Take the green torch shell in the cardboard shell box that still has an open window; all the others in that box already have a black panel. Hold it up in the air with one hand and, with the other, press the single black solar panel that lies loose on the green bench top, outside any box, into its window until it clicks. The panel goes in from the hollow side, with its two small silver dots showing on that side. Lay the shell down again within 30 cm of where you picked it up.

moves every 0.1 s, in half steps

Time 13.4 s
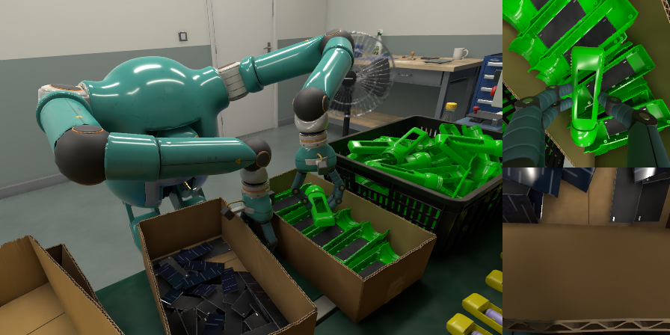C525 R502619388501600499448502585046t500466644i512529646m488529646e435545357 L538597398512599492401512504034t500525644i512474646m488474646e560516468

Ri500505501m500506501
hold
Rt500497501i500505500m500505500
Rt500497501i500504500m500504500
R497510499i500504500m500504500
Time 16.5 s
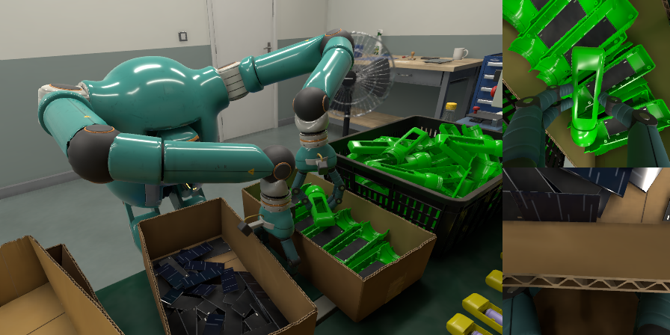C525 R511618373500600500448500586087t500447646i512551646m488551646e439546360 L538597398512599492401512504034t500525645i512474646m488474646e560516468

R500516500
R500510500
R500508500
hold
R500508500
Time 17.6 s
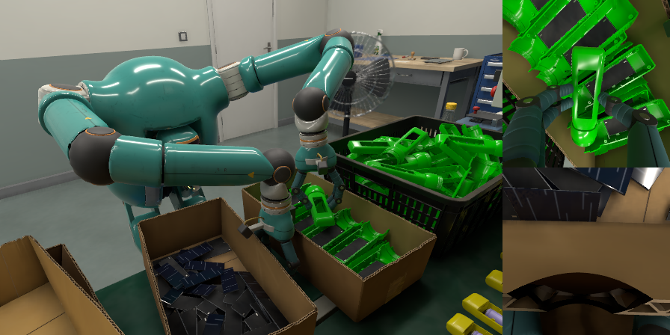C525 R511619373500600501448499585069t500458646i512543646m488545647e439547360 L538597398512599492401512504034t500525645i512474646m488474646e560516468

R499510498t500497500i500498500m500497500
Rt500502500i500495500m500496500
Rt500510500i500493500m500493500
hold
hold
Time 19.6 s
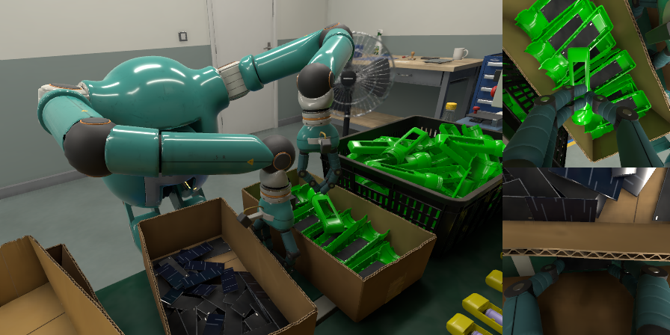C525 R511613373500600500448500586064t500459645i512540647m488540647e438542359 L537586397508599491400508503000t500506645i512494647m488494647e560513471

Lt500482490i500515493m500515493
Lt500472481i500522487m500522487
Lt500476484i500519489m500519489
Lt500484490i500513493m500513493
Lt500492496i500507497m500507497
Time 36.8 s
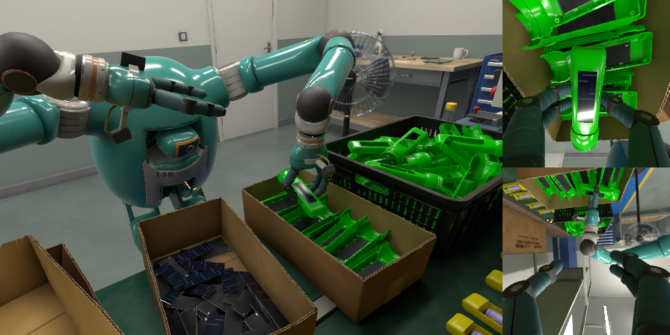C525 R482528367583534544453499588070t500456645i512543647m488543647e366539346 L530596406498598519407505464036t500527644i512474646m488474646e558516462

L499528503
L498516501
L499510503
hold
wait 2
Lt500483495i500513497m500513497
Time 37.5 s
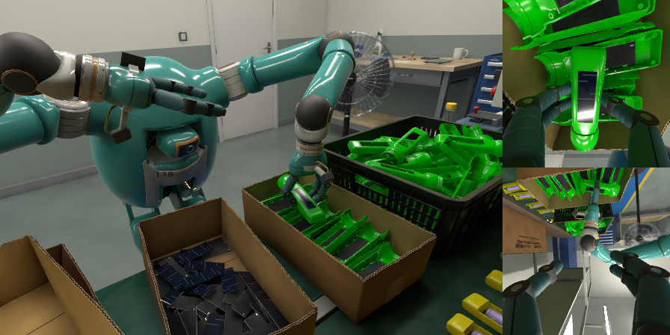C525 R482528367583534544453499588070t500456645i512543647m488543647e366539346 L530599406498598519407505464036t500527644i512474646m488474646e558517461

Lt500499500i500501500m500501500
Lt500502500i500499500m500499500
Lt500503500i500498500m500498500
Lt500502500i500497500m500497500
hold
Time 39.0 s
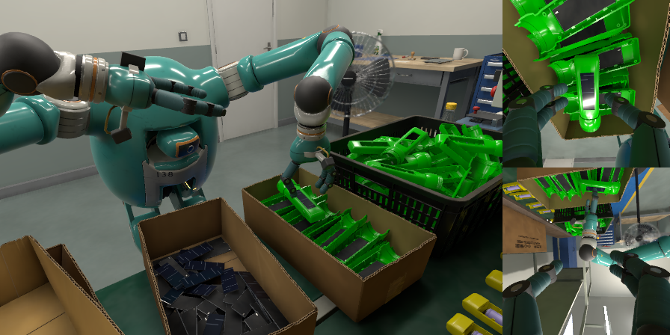C525 R482528367583534544453499588070t500456645i512543647m488543647e366539346 L531590402502599517404507473053t500536645i512465646m488465646e557514461

L513490479493534492500t500489500i500512500
L515490478492536491500t500489500i500512500m500512500
L515490478492536491500t500497500i500503500m500502500
L515492478493536492500t500487496i500510497m500510497e496492498
L515492478493538492500t500496500i500503500m500504500e497488502
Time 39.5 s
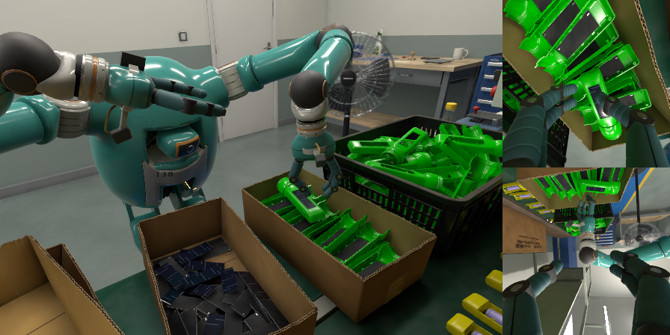C525 R482528367583534544453499588070t500456645i512543647m488543647e366539346 L536587395514599507401514508021t500519644i512481645m488481645e556513460

L517490477492538491500t500490497i500509498m500509498
L517492477492536491500t500502502i500500501m500499501
L517498477491536492500t500494499i500505499m500504499
L517504477492536493500t500504502i500497501m500497501
L518510476493536492500m500498501
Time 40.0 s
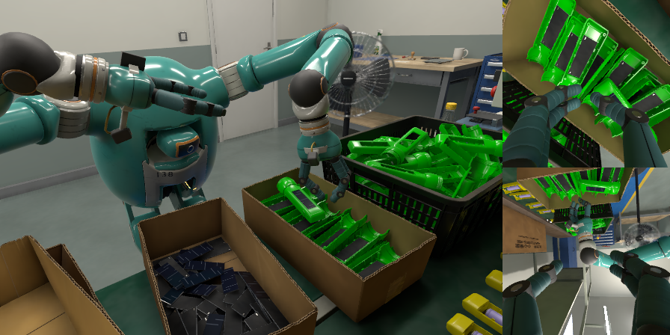C525 R482528367583534544453499588070t500456645i512543647m488543647e366539346 L540586389521598494410522537012t500514644i512485645m488485645e556513461

L522516474492536491500
L521518472492536491500
L519518473493536492500
L517518474492534493500
L516516479492528493500
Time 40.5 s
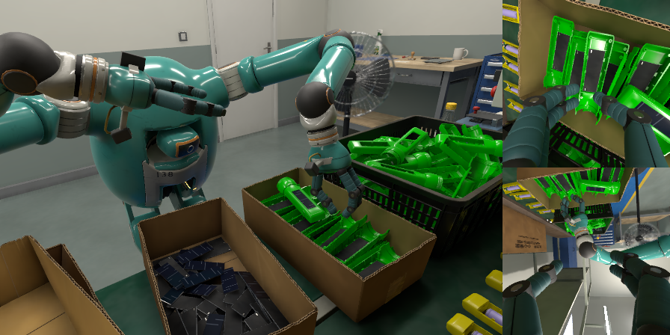C525 R482528367583534544453499588070t500456645i512543647m488543647e366539346 L545591381524595479430532564019t500519645i512482646m488482646e558516461

L512510484494520494500
L507506492498512497500
L502502496
hold
hold
L502506499t500497500i500503500m500503500
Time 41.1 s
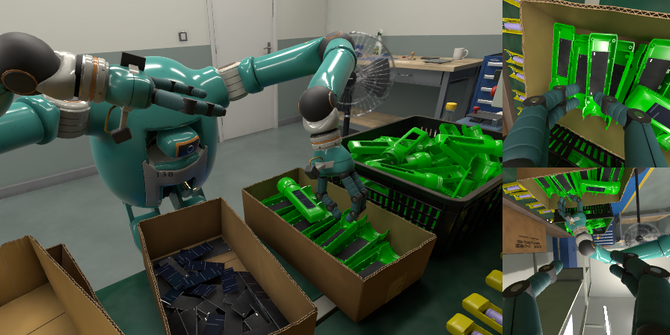C525 R482528367583534544453499588070t500456645i512543647m488543647e366539346 L547592379524594475436535569019t500519645i512482646m488482646e559518462

L502514496t500498500i500501500m500501500
L506524494i500502500m500502500e499504494
L508530493t500497499i500502499m500502499
L508528493t500493497i500506498m500506498
L508524493t500499500i500501500m500501500
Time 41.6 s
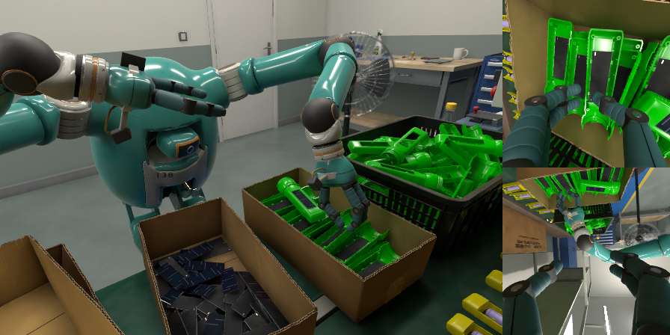C525 R482528367583534544453499588070t500456645i512543647m488543647e366540346 L548598378524594476436534568012t500515644i512485645m488485645e558520460

L504518495t500496499i500503500m500503500
L502512496t500504502i500497502m500497502
Lt500498500i500501500m500501500
Lt500503502i500498501m500498501
Lt500499501i500503500m500503500
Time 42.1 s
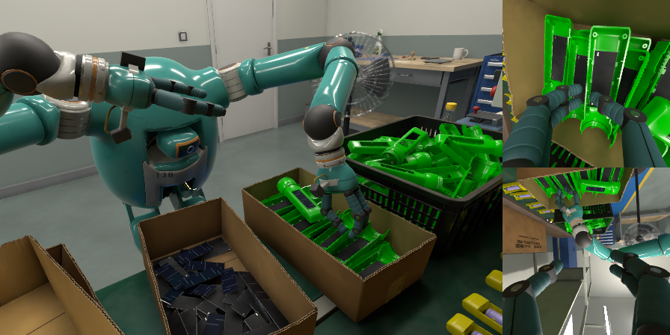C525 R482528367583534544453499588070t500456645i512543647m488543647e366540346 L549601377524594476436534568010t500513644i512486646m488486646e558521459

Lt500497501i500504500m500504500
hold
Lt500495500i500504500m500505500
Lt500495500i500504500m500504500
Lt500495500i500504500m500504500
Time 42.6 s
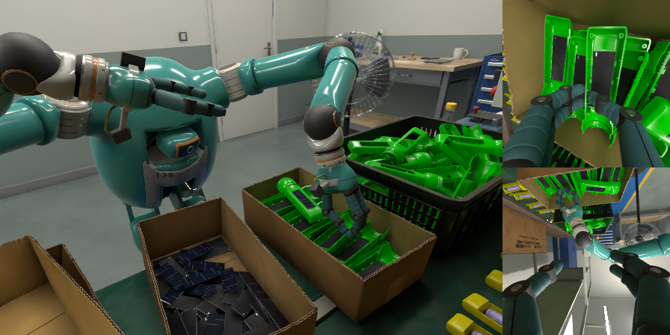C525 R482528367583534544453499588070t500456645i512543647m488543647e366540346 L549601377524594475436535568001t500509646i512490646m488491646e558521459

Lt500499500i500505500m500505500
Lt500497498i500502499m500502499
Lt500492496i500505497m500506497
Lt500486493i500508496m500508496
Li500508496m500509496
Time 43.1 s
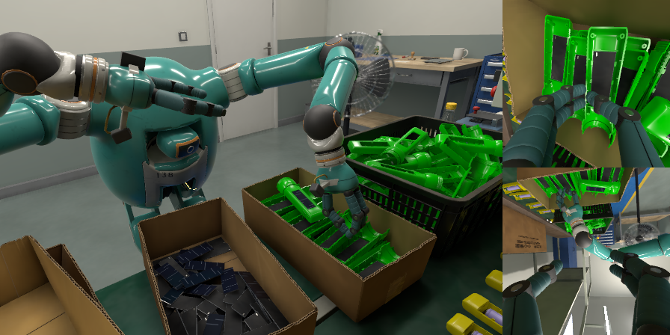C525 R482528367583534544453499588070t500456645i512543647m488543647e366540346 L549601377524594475436535568000t500508645i512492646m488493646e558521459

Li500509496
L500498500
L500496500m500509496
L498494501501502502500
L498496501505502504500
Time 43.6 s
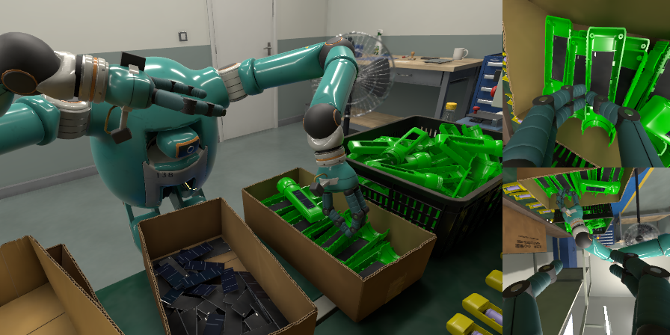C525 R482528367583534544453499588070t500456645i512543647m488543647e366540346 L549600377524594476436534569000t500507645i512492646m488493646e558521459

L497498499510504510500
L496502498515506514500
L497504499518506515500
L497504499518506515500
L496504498516506516500
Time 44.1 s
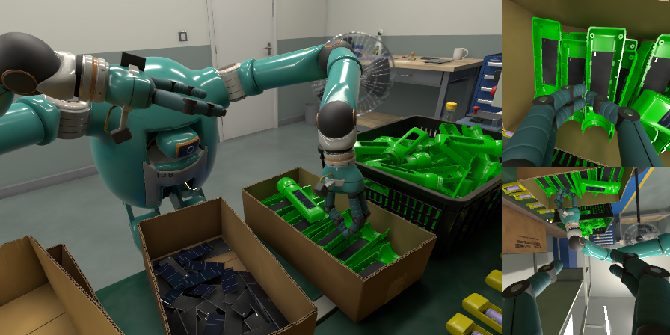C525 R482528367583534544453499588070t500456645i512543647m488543647e366540346 L547601377512599488436517575000t500507645i512492646m488493646e557523455

L498504497516506516500
L498504497514506513500
L497504499510504510500
L498506501506502506500
hold
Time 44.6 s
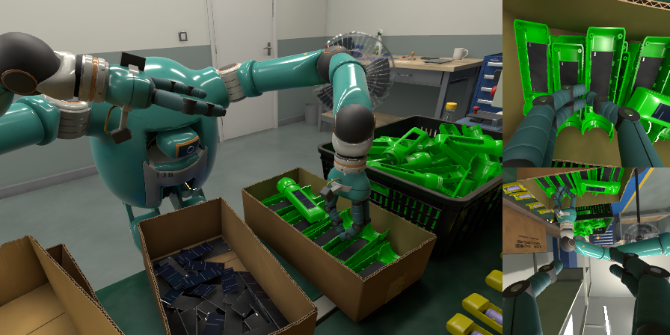C525 R482528367583534544453499588070t500456645i512543647m488543647e366540346 L546602377500600499439501579000t500507645i512492646m488493646e555526451

hold
L500502500
hold
hold
L500502500504500502500
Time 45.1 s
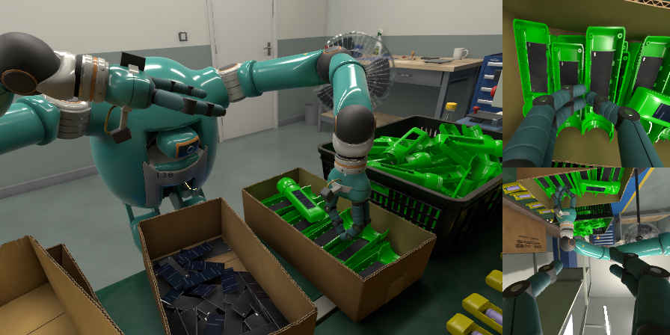C525 R482528367583534544453499588070t500456645i512543647m488543647e366540346 L547602377501600499439501579000t500507645i512492646m488493646e555526450

L500502500505502504500
L499502498508502507500
L500502500512502509500
L500502500509502508500
L499502498506502506500t500491496i500506497m500507497
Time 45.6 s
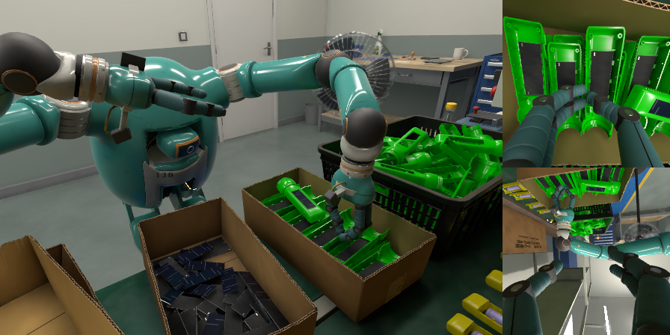C525 R482528367583534544453499588070t500456645i512543647m488543647e366540346 L546602377494600507440491580000t500507645i512492646m488493646e554528447

L500500500t500497499i500502499m500502499
L500500500501500502500t500501500i500499500m500499500
Lt500502500i500498500m500498500
Lt500503500i500497500m500497500
Lt500504500i500496500m500496500
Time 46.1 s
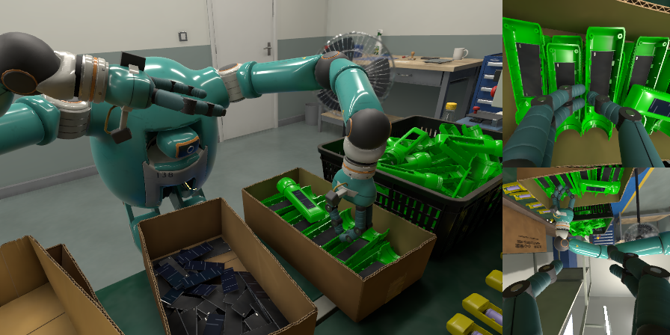C525 R482528367583534544453499588070t500456645i512543647m488543647e366540346 L546602377492599508441489580002t500510645i512490646m488491646e553529446

Lt500505500i500495500m500496500
Li500497500
Lt500503500m500498500
hold
Lt500505500i500496500m500495500
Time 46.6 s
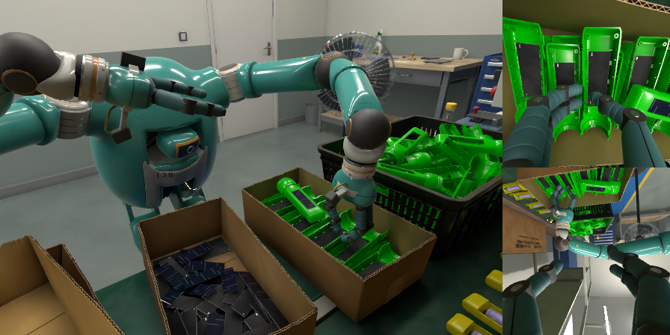C525 R482528367583534544453499588070t500456645i512543647m488543647e366540346 L546603377492599508441489580011t500515645i512486646m488487646e553529446

L500494500t500513500i500488500m500487500
L500488500t500514500i500486500m500486500
L500476500i500489501
L499466503
L498450508e500466512
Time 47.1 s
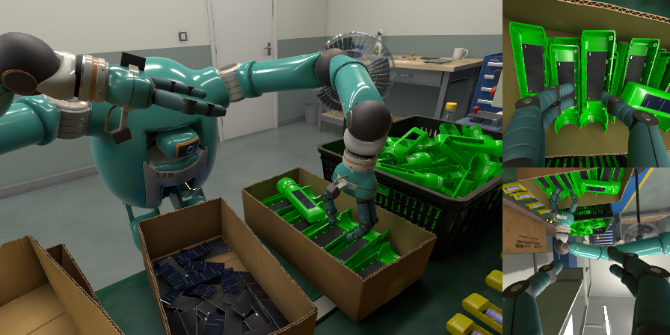C525 R482528367583534544453499588070t500456645i512543647m488543647e366540346 L546598377493599508441489580039t500529646i512473647m488473646e553527447

L496438514i500499500
L494426517
L492422523
L494420522
L493428520
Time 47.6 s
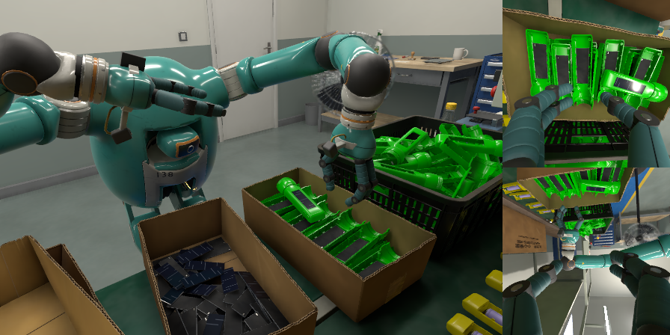C525 R482528367583534544453499588070t500456645i512543647m488543647e366540346 L545578382493599508441489580040t500529646i512472647m488472646e554516453

L495448515
L497468511
L499484505
hold
hold
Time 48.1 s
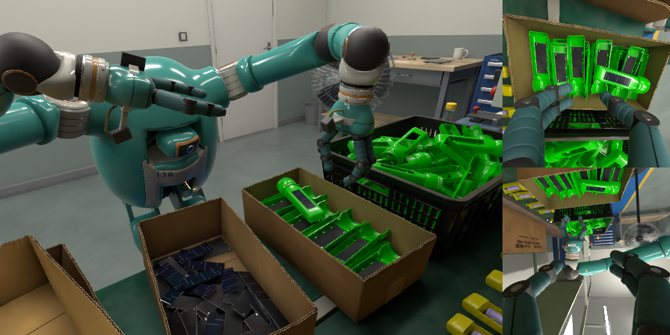C525 R482528367583534544453499588070t500456645i512543647m488543647e366540346 L544570385493599508441489580040t500529646i512472647m488472646e554513455

hold
hold
hold
hold
hold
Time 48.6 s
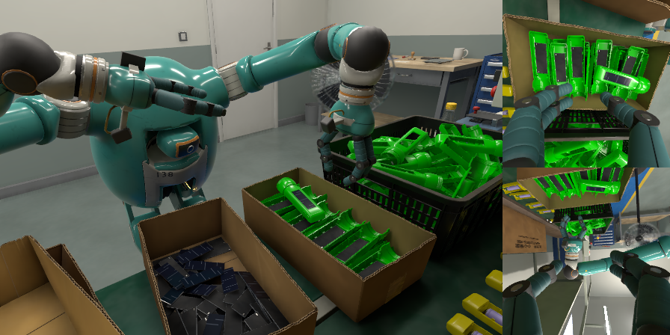C525 R482528367583534544453499588070t500456645i512543647m488543647e366539346 L544570385493599508441489580040t500529646i512472647m488472646e554513455

hold
hold
hold
hold
hold
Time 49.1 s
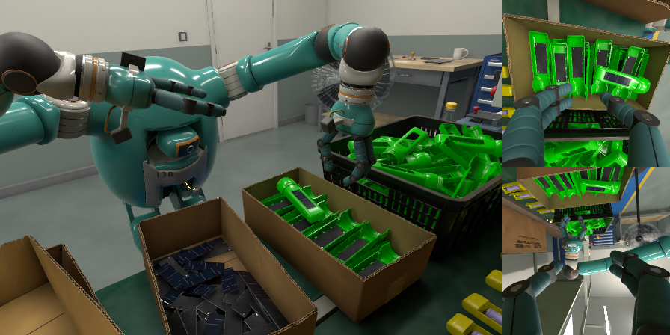C525 R482528367583534544453499588070t500456645i512543647m488543647e366539346 L544570385493599508441489580040t500529646i512472647m488472646e554513455

done
